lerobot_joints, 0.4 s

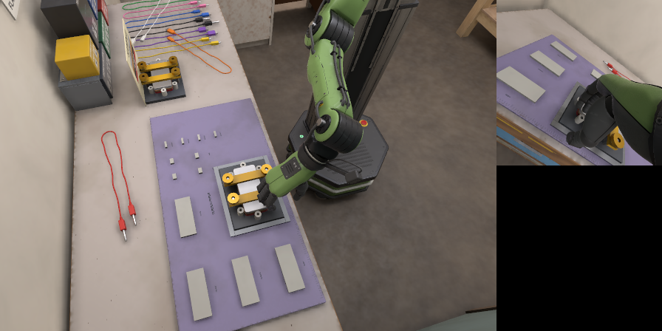R joints 29 36 63 -83 71, 531 -554 77, 3 6 -100, 7 -100 -5, 46, tips 15 16 124, 21 78 125, 4 78 125, -13 78 121. Torso joints 804. Base. Camera 789 -711 728, -49 13 -86, 25 97 1
{"j1.pos": 29.2, "j2.pos": 36.1, "j3.pos": 62.6, "j4.pos": -82.6, "j5.pos": 71.0, "grip.pos": 48, "thumb_x.pos": 15.0, "thumb_y.pos": 16.3, "thumb_z.pos": 124.3, "index_x.pos": 20.6, "index_y.pos": 77.7, "index_z.pos": 125.2, "middle_x.pos": 4.0, "middle_y.pos": 77.6, "middle_z.pos": 125.1, "ring_x.pos": -12.7, "ring_y.pos": 77.7, "ring_z.pos": 121.4, "t1.pos": 803.8, "forward.pos": 0.0, "left.pos": 0.0, "turn_left.pos": 0.0}

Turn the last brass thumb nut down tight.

{"j1.pos": 21.3, "j2.pos": 37.9, "j3.pos": 73.4, "j4.pos": -87.8, "j5.pos": 74.0, "grip.pos": 48, "thumb_x.pos": 15.1, "thumb_y.pos": 16.3, "thumb_z.pos": 124.4, "index_x.pos": 20.6, "index_y.pos": 77.7, "index_z.pos": 125.2, "middle_x.pos": 3.8, "middle_y.pos": 76.8, "middle_z.pos": 125.1, "ring_x.pos": -12.5, "ring_y.pos": 76.9, "ring_z.pos": 121.6, "t1.pos": 803.8, "forward.pos": 0.1, "left.pos": 0.0, "turn_left.pos": 0.0}
